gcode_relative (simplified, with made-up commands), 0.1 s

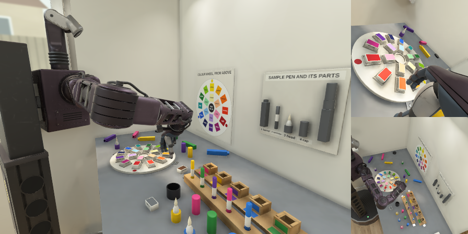R 288 -346 72, 0 1 -100, 40 92 1, 57, tips 12 5 104, 20 74 106, 5 74 105, -8 34 55, -17 32 50. Base. Camera -195 -814 349, 74 65 -19, 66 -75 -1

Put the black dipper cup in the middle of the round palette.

G91 G1 X-15.5 Y-18.4 Z-0.8 A0.0 B0.0 C0.0 S56.5
